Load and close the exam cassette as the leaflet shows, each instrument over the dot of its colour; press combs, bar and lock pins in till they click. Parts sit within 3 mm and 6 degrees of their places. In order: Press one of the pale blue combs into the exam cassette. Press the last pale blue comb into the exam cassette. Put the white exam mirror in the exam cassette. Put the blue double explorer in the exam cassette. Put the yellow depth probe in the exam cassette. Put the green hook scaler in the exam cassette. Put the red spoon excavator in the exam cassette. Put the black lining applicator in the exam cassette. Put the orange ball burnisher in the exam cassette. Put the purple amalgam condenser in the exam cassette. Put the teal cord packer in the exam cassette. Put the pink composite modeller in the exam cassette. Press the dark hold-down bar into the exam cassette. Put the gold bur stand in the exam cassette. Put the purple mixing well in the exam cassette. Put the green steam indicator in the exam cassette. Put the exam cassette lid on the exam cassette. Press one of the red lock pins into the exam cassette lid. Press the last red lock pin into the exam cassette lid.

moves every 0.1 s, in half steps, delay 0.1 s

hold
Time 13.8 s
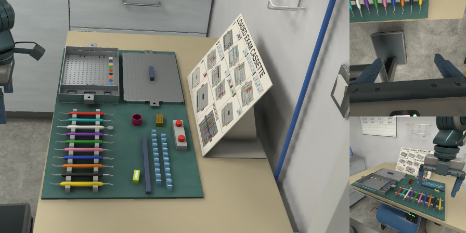C538 R419682483501600500516500401110e359587537

B505500499
B515500495
B523500492
B523500492
hold
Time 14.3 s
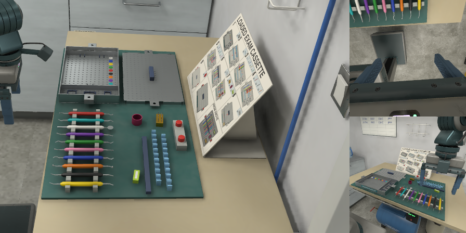C538 R423681483501600500515500401110e364587537

hold
hold
hold
hold
hold
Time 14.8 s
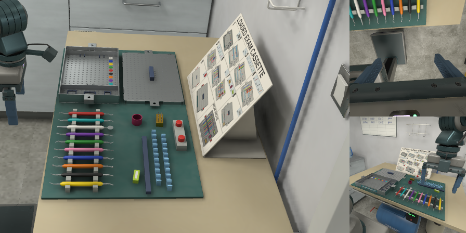C538 R426682482501600500514500401110e367587537

hold
hold
R504502500500498500460
R526510506500488500460
R551518514500476500460
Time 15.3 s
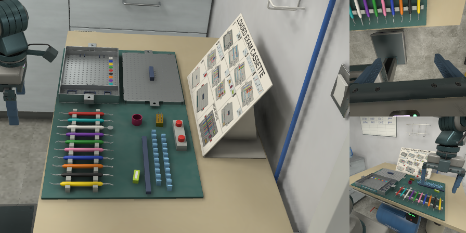C538 R426682482501600500515500401095e367587538

R575526520500466500460
R583530520500462500460
R588532520500460500477
R588534520500460500500
R589534523501460498500
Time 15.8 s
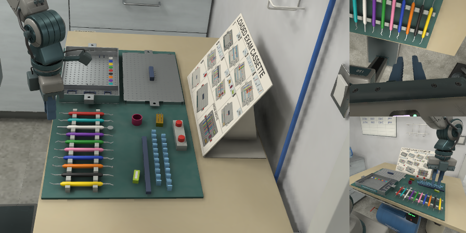C538 R446689487500600500545500411018e385591539

R587532522501460498500
R587530522501460498500
R587532522501460498500
R587532522500460500500
R587532522498460499500
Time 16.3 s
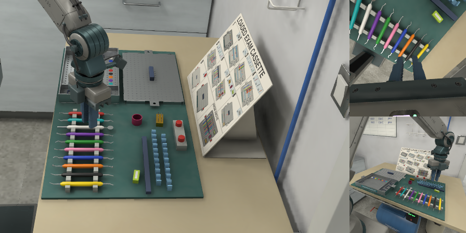C538 R467696492500600500572500430018e403599539

R589532523499460497500e563544499
R587532522501460498500e561548498
R587532522501460498500
R588532520501460498500
R585534521501460498500
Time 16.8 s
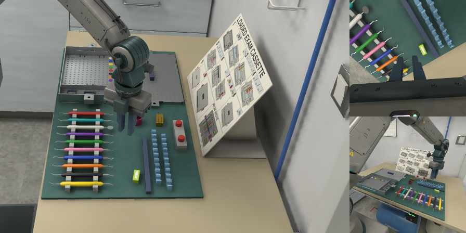C538 R492705498500600500593500464018e420611538

R583538520501460498500
R582544519499460497500
R578548518499460497500
R566552516500464500500
R549552513500470500500
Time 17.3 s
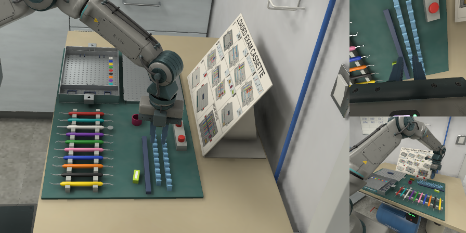C538 R513716503500600500600500499018e434628534

R530550508501480498500
R513540502501490498500
R504524500
hold
hold
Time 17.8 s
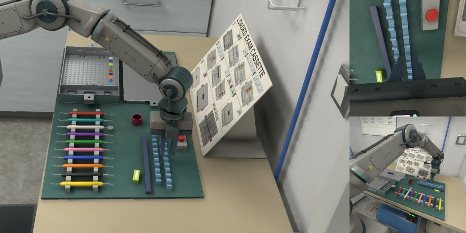C538 R519726505500600500599500512018e440639531

hold
hold
R499516502498498499500
R499532502
R499538502
R500532500e508516506
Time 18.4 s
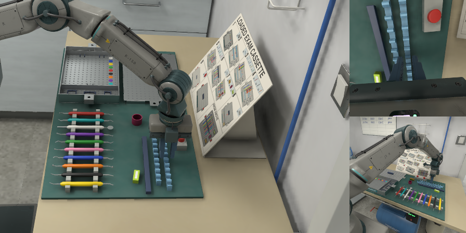C538 R519729505501600499599499513018e441640532

R500524500
R501518503
R500510500
hold
hold
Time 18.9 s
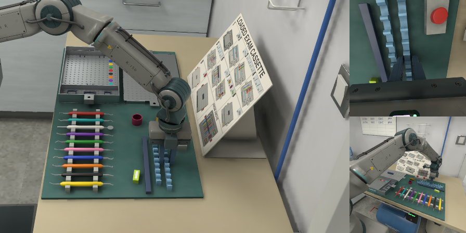C538 R519735505501600499599499512018e442643532

hold
R500500500500500500482
hold
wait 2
R500486500
R500458500
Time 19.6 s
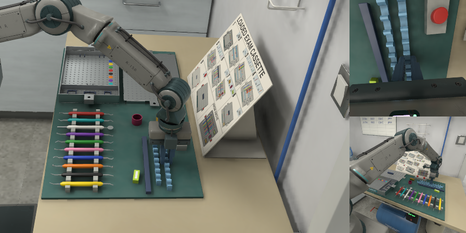C538 R519735505501600499599499512011e442643532

R494436513
R481430535
R462446564499498502500
R450466585496498503500
R444486597
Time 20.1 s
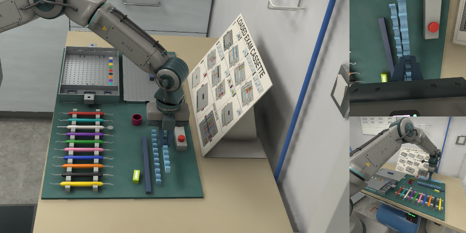C538 R515722512501600499599499513011e437631537

R442496601498500504500e462450566
R441498600498500504500
R441498600498500504500
R441498600498500504500
R441500600498500504500
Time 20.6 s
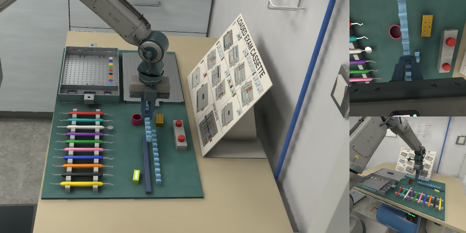C538 R500720537499600497599501513011e426618553

R440500602498500504500
R441498600498500504500
R441498600498500504500e461480552
R442500601
R442500601498500504500
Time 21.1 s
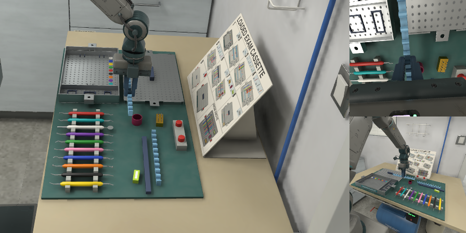C538 R485720563496600496599504513011e416611566

R441498598
R441498598498500504500
R441500600
R444502597499500502500e465498545
R447502592499500502500
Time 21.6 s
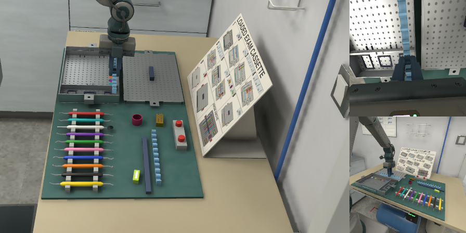C538 R472720587494600494599506513011e407608576

R451506583498500504500
R457510570
R468514553499500502500
R477520538
R487518523
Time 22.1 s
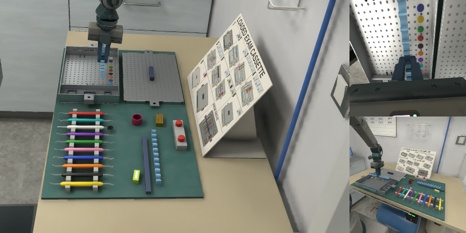C538 R459722610493599493599508512011e401609586

R496510509
hold
hold
R500500500
hold
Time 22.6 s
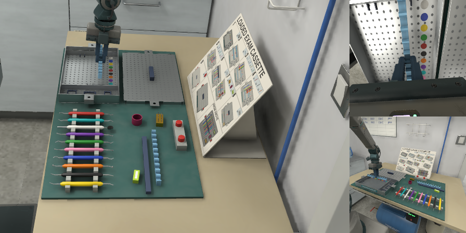C538 R457725613492599493599508512011e401610588

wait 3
R504494502
R505492503
R506510501500502513500
R503532499498502523500
R502534501497500521500
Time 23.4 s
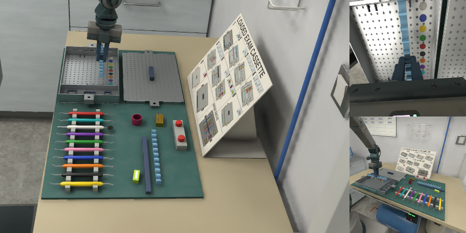C538 R458724613490599493599511512011e403611588

R500520504500500509500
R498514504506500501500
R500518500509502500500
R500518500506502501500
R500514500504500500500
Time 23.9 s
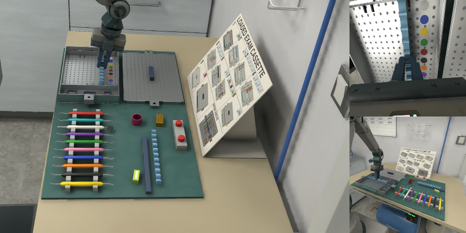C538 R458731613481598495597520512011e409617588

R502508501
R504504500501500498500
R503504499501500489500
R500506500503500479500
R500508500504500473500
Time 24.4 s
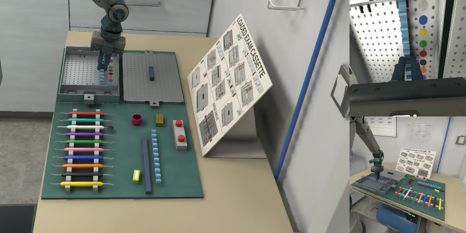C538 R458733613484599498598516512011e409616588

R498508499503500475500
R500506500501500485500
R500502500
hold
hold
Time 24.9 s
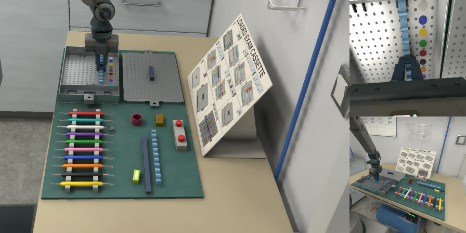C538 R458734613500600500599500512011e403612588

R500510500
R500518500
R500524500
R500530500e506514514
hold
hold
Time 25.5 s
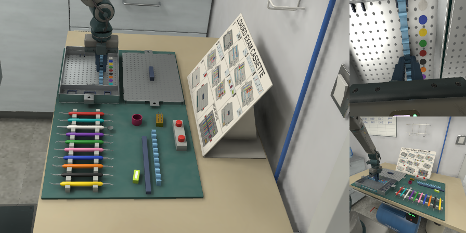C538 R458734613501600500599499512011e403612589

R500516500
R500506500
R500500500
R500494500
hold
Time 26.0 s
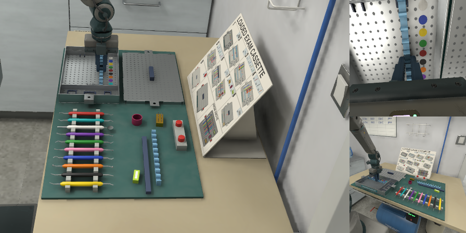C538 R458734613501600500599499512011e403612588

hold
R500494500500500500510
R500494500500500500506
hold
hold
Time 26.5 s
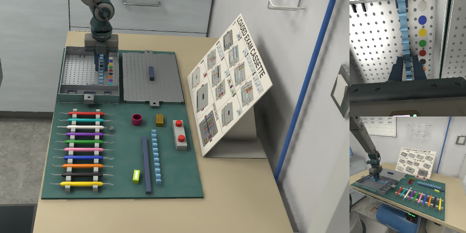C538 R458733613501600500599499512017e402611588

R500496500
R500472500
R503448493
R520442463
R537454429
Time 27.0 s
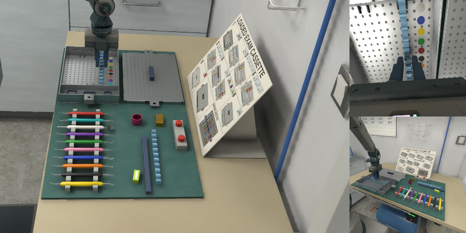C538 R458728613501600500599499512017e400609586

R551474404
R554488397e526496459
R553496395e531502464
R552500396
R555500395
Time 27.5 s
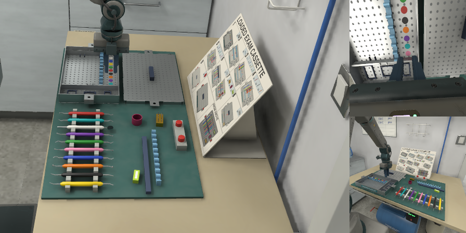C538 R469721593501600500599499512017e404606575

R555500395
R555500395
R553502395
R555500395e540522459
R555500395e540524459
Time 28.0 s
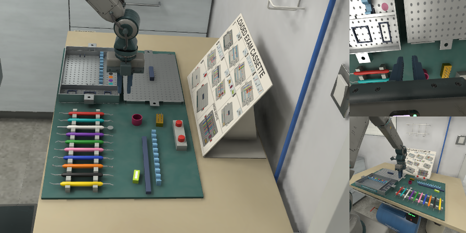C538 R484721563501600500599499512017e414609563

R555500395e541528456
R555500395e541530451
R555500395e541534451
R552502396
R551504400
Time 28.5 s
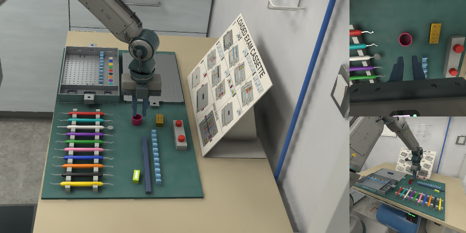C538 R498721536501600500599499513017e425616551

R550506406
R543508421
R534514434
R523518451
R517522466
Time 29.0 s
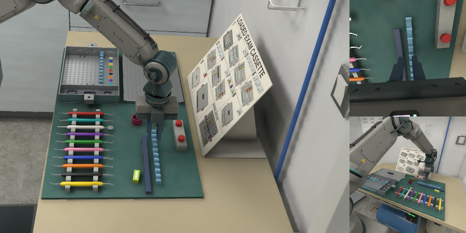C538 R508722515500600499599500513017e434627539

R510516485
hold
R500498500
hold
hold
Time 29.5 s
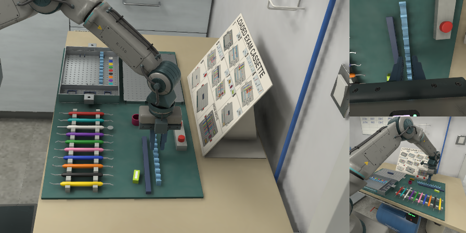C538 R511726509501600499599499513017e436630536

hold
R500516500
R500532500
R500540500
R500534500
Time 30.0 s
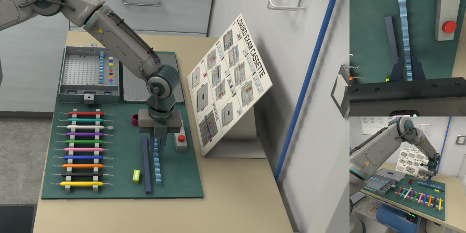C538 R511730509501600499599499513017e437632536

R500526500
R500520500502500501500e507512503
hold
R500504500
hold
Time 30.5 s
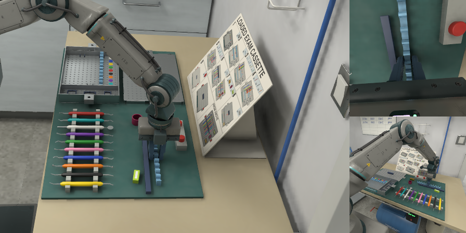C538 R511735509500600500599500513017e439635536

hold
R500500500500500500483
hold
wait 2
R500496500
R500472500
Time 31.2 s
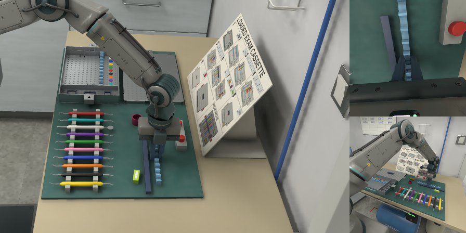C538 R511735509500600500599500513011e439635536

R498444504
R485428522
R468432544497500501500
R451454570
R439476586498500504500
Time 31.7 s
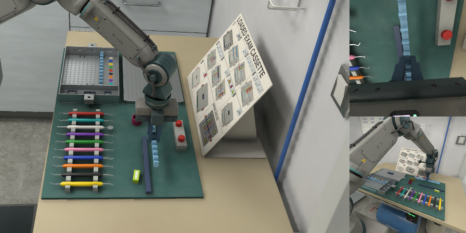C538 R507721515501600499599499512011e433626539

R432492594498500504500
R432496596498500504500e454456558
R432498596498498504500e454462558
R433498597498500504500
R432498594498500504500
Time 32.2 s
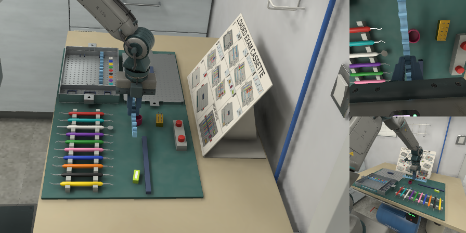C538 R492720537499600498599502513011e421613553

R432500596498500504500
R432500596
R432500594498500504500
R432498594
R432498594498500504500
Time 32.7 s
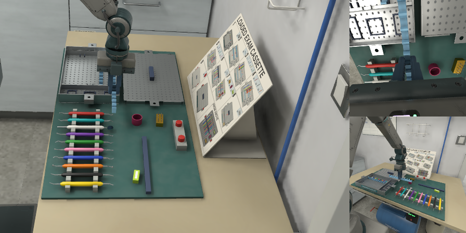C538 R473720564496600496599504512011e409605564

R434498595e455486543
R432500594497500501500e458490542
R432500596497500501500e459492538
R432500594498500504500
R437502589
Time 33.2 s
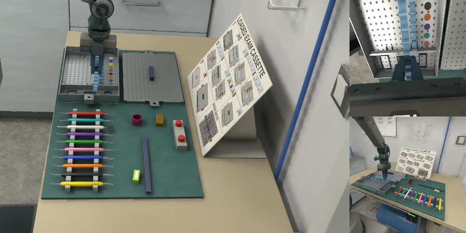C538 R457720587495600495599505512011e398601574

R442504583498500504500
R447508572
R457512561
R468518542
R479520530
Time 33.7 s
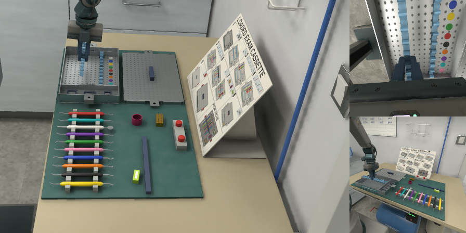C538 R442722608493600493599507512011e392602581

R489514514
hold
hold
hold
hold
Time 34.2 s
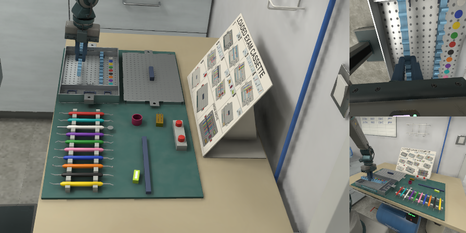C538 R440724611493600494599508512011e392603584

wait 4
R500520500499500515500
R502538501499502526500
R504536502499502521500
R500520504
R495512502506500501500e506506505
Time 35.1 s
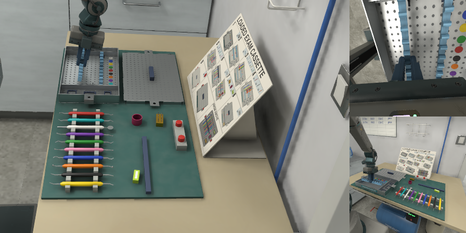C538 R441730611481598493597520511011e399608586

R498516499509500500500e510504498
R500518500508500502500e512506497
R500516500e512506499
R503508499e507506499
R504504500501500498500e503502499
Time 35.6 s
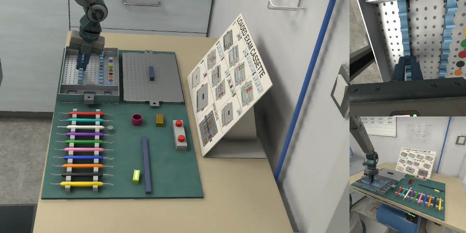C538 R441734611480598498597520512011e402610586

R504504500501500489500e488494501
R501506498503500479500
R501506498504500473500
R498506499503500475500
R500504500501500485500
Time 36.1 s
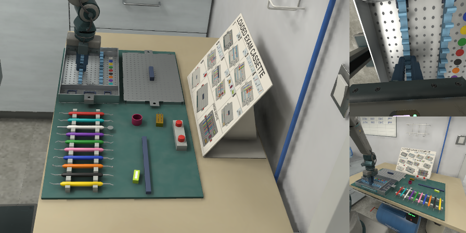C538 R441734611494600500599506512011e397607586

R500502500
hold
hold
R500510500
R501518498
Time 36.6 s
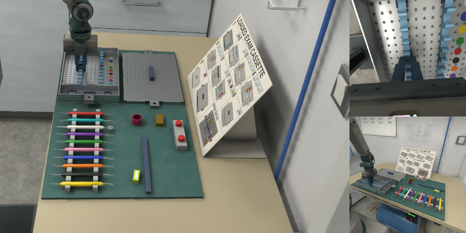C538 R441735611500600501599500512011e395606586

R501524498
R501530498
hold
R500528500
R500518500
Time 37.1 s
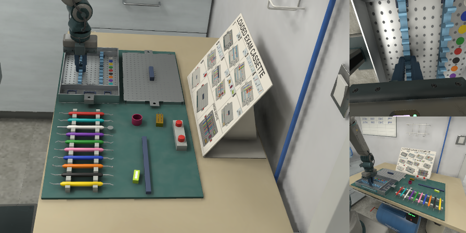C538 R441735611501600501599499512011e395606587

R500506500
R500500500
R500496500
R500494500
hold
hold
